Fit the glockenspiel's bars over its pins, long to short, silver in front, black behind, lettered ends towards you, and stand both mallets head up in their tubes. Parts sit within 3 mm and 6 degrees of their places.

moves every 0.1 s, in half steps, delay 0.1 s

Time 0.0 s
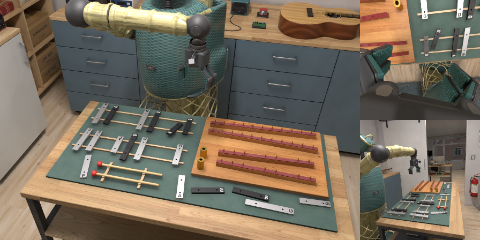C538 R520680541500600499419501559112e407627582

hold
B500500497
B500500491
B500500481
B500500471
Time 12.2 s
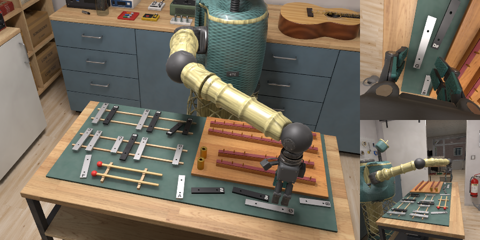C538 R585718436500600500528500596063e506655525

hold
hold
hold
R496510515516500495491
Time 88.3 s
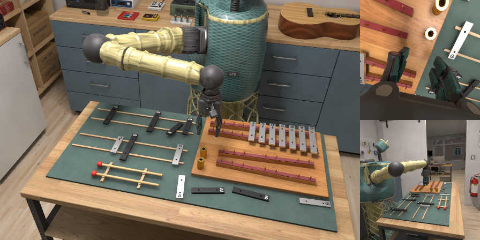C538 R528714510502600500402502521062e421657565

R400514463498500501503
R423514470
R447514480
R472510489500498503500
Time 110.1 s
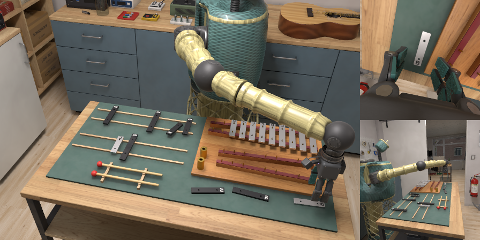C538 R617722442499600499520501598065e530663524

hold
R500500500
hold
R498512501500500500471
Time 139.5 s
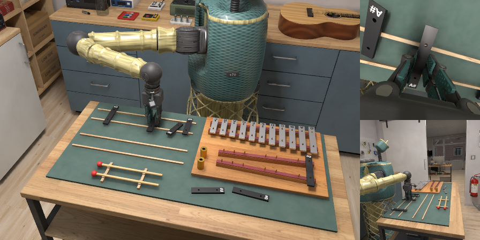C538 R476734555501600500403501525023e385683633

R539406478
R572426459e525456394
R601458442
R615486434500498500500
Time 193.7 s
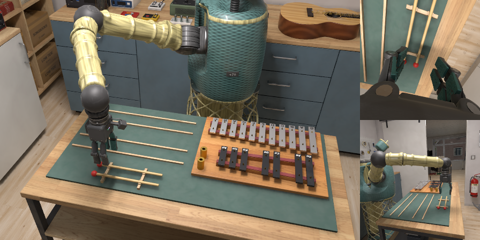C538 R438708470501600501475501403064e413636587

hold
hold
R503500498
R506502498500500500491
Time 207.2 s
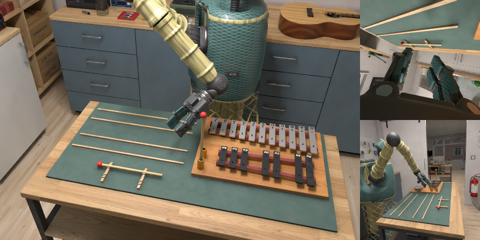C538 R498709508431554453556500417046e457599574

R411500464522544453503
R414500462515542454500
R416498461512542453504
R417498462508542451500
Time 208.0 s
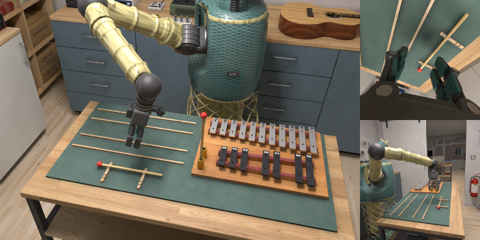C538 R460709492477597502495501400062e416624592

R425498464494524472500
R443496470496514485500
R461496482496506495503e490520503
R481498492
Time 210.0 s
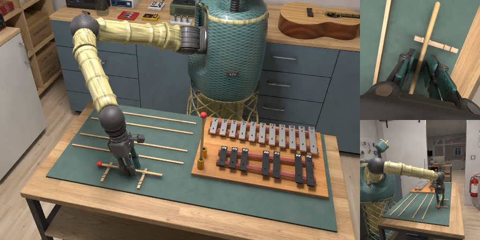C538 R459736479521598496477501403030e406646590

hold
hold
hold
hold
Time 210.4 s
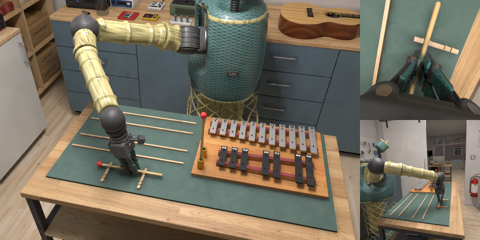C538 R459736479521598496477501403009e406647589

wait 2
R502476499
R502446499498498501500
R503412500502494509500
R508388504504486519500
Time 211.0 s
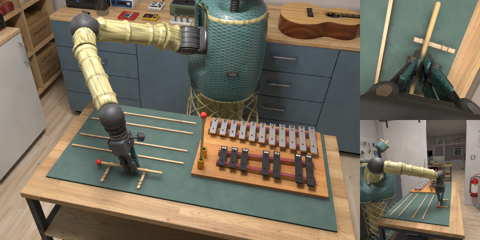C538 R459731479521598496477501403009e406645590

R519386508505476534500e542426486
R532398516506466548500e559414476
R551416522504460555500e572406473
R568432527500460557500e579406476
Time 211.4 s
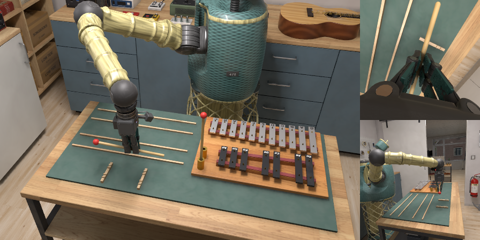C538 R462708481499600500494500400009e415630588

R580448533494460559500e584408479
R586462535490460557500e588414481
R591476534486460555500e591420482
R592484533484460552500e596428481
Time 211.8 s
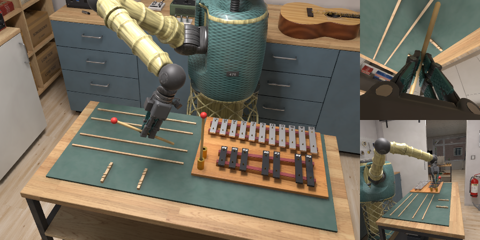C538 R478696487458590489524500403009e432611584

R595492534480460550500e602432479
R595494534476460548500e609438478
R595496534472460546500e613446478
R596496535468460544500e622454473
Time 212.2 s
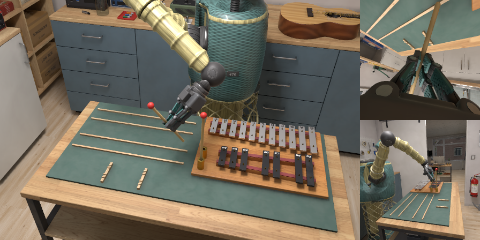C538 R498694494435565461552500414009e454596580

R599496536464462539500
R604496532464464535500
R601498512475474524500
R591500492487488512500
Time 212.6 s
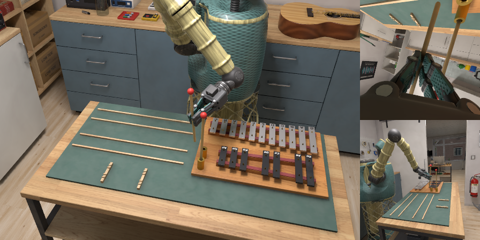C538 R520693502436530429574499433009e483587573

R566500478495496504500
R544500475
R519498486
R505500496
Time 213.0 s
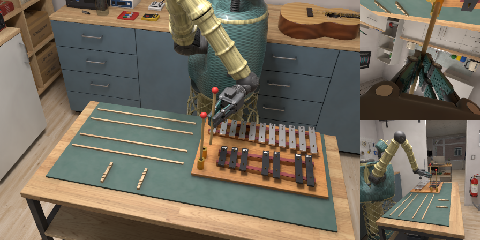C538 R536693499439522424578500437009e498588567

hold
hold
R481502502498500501500
R464506502
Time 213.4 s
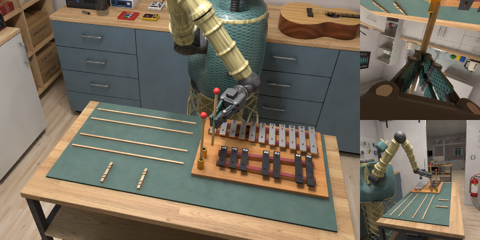C538 R536693498439522424578500437009e498589567

R463512500500500503500
R473514500
R487514500
R496514501
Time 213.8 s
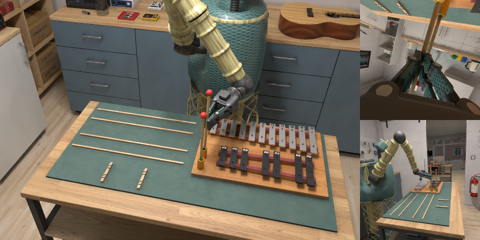C538 R529696498439521424578500438009e494589567

R498516501
R500516500
hold
hold
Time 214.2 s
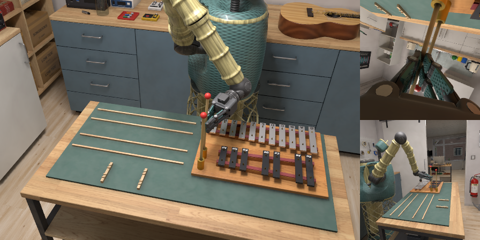C538 R529699498439521424578500437009e495591565

hold
R501512502498500501500
R503526500
R503534500
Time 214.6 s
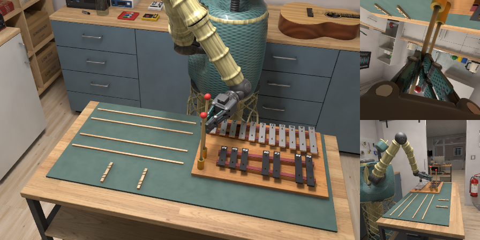C538 R529700498439521424578500437009e495592564

R500534500
R501530502
R500522500
R500512500
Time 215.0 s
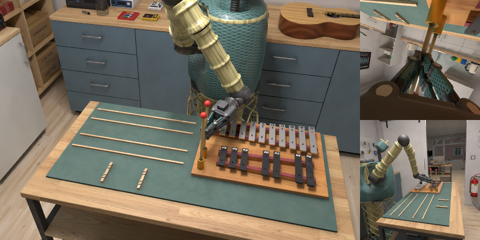C538 R529707498439520424578500437009e498597558

hold
hold
hold
R500502500502500499510
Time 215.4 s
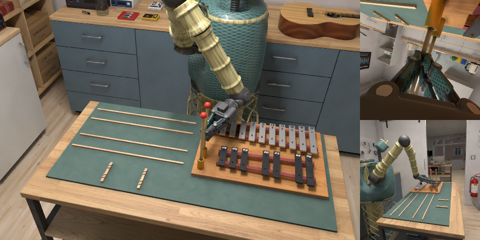C538 R529708498439520424578500437009e499598557

R500502500502500499504
R500500500502500499517
hold
hold
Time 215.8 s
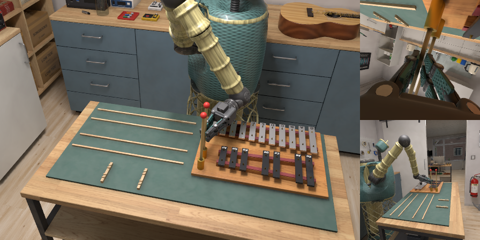C538 R529709498439521424578500437023e498598557

hold
hold
hold
hold
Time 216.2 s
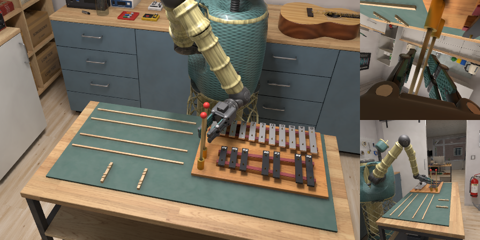C538 R529709498439521424578500437030e498598558

hold
hold
R517500520
R534496542498500501520e535492504
R548472561e539476518
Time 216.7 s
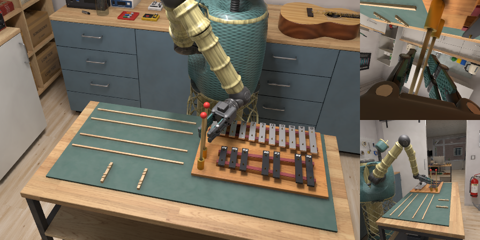C538 R530709500439521424578500437030e499598557

R556446571500500500533e530460537
R550432567
R542436556500500500505
R533450538
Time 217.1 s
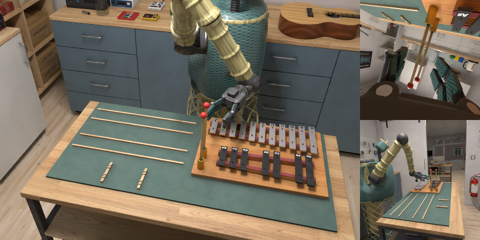C538 R541699514439521423578500438064e506590564

R524464525
R511482512
R502494503
hold
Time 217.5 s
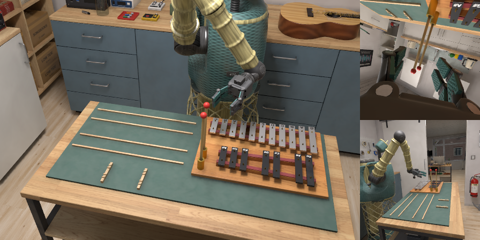C538 R546691520439521423578500438070e507585570

hold
hold
hold
hold
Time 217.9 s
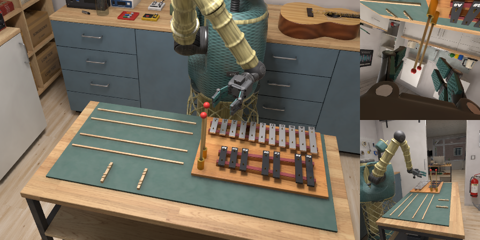C538 R546691520439521423578500438070e507585570

hold
hold
hold
hold
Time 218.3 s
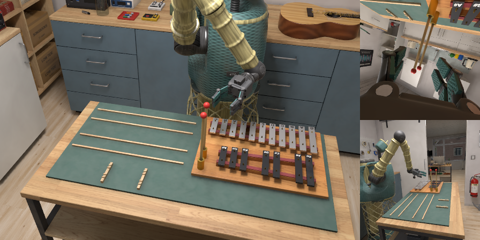C538 R546691520439521423578500438070e507585570

done
